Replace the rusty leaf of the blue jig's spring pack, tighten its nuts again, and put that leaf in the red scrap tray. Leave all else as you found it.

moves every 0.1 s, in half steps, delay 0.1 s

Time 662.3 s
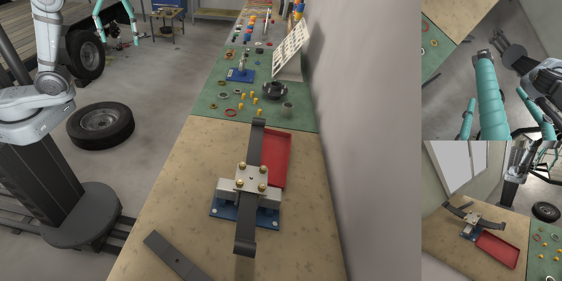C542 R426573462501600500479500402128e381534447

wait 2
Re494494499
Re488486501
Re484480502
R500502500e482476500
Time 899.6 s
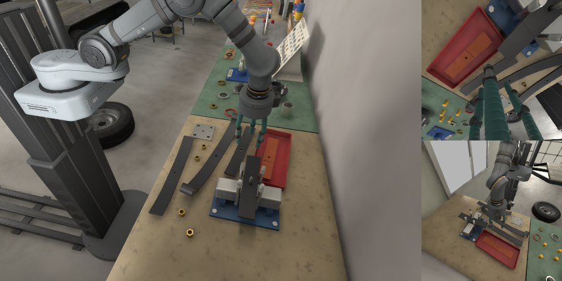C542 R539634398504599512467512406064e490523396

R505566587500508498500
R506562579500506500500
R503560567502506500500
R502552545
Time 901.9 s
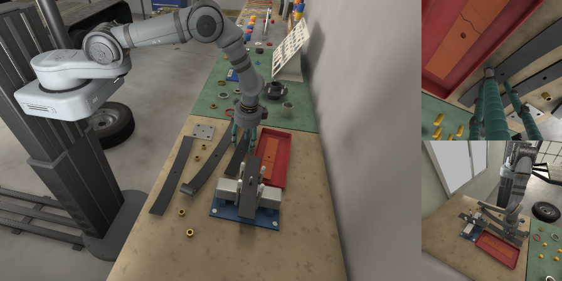C542 R541662420505599512461513409058e500543413

R500502498
hold
hold
hold
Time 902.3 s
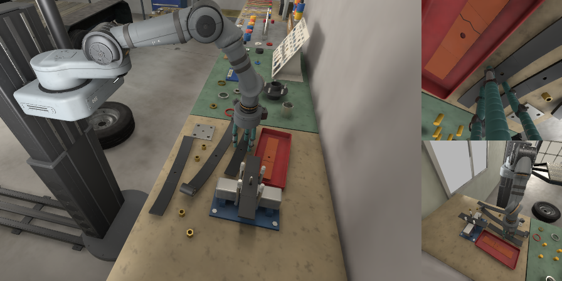C542 R541662420505599512461513409053e500543413

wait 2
R500484498
R502462498
R502428491
R497398486
R496388480
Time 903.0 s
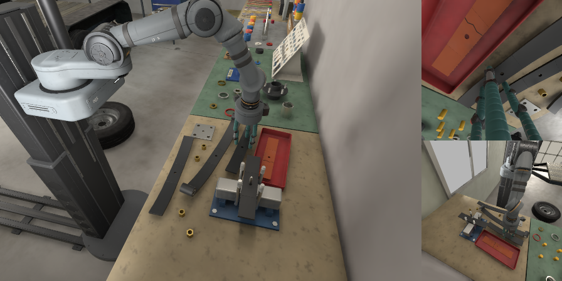C542 R541655419505599512461513409053e498537412

R497390476
R498392472500498502500
R499396469
R498408464500496500500
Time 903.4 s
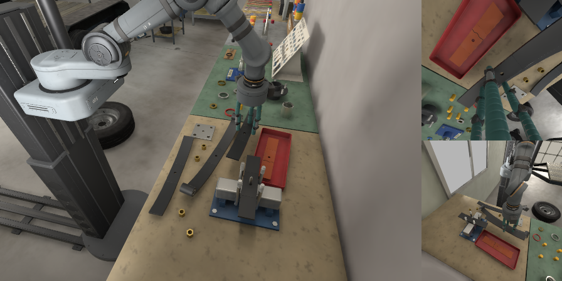C542 R540629414505599512462513409053e489519408

R496428456
R497454441498496500500
R498474427498494500500
R494486411500492500500
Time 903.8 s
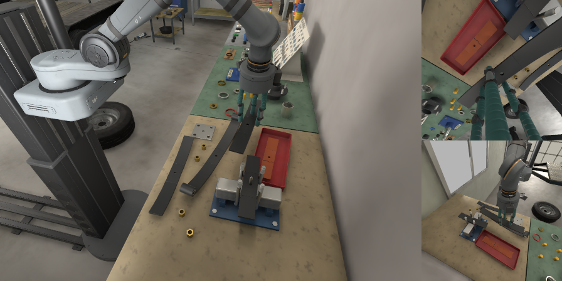C542 R540617405505599512464513408053e485514403

R493488399500492500500
R492492393498490500500
R492494393498490500500
R495496397498492500500
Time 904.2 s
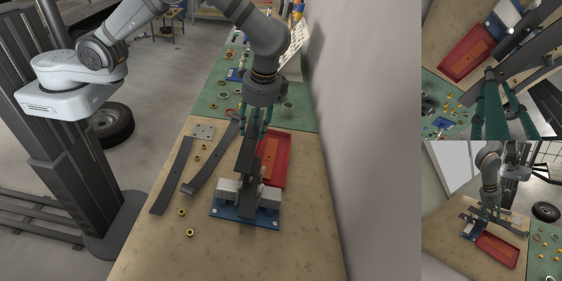C542 R538615384504599513471514405053e484516389

R494496401498492500500
R493502417498494498500
R496506437
R498512466
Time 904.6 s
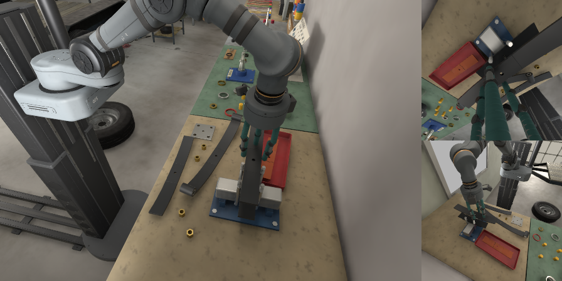C542 R537616362503599513477514404053e484521375

R499514486498500500500
R500508498
hold
hold
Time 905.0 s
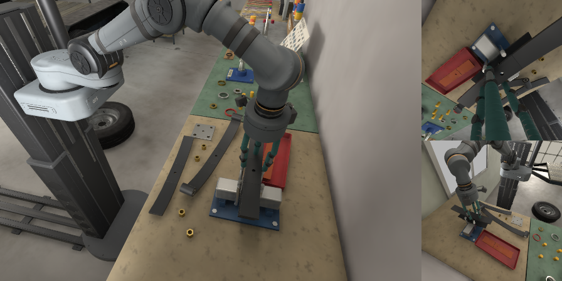C542 R537619357503599513478514404053e485525372

hold
hold
hold
hold
R497494503
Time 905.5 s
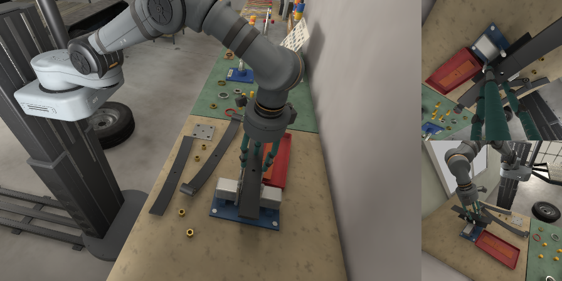C542 R536619357503599513477514404053e485525372

R497494503496500501500
hold
hold
hold
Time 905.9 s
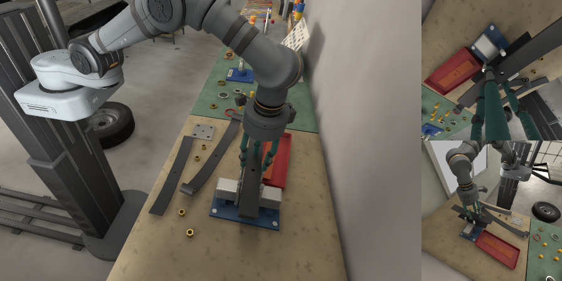C542 R536619358503599512477512403053e485524373

hold
R498498502
R499502504
R500506502
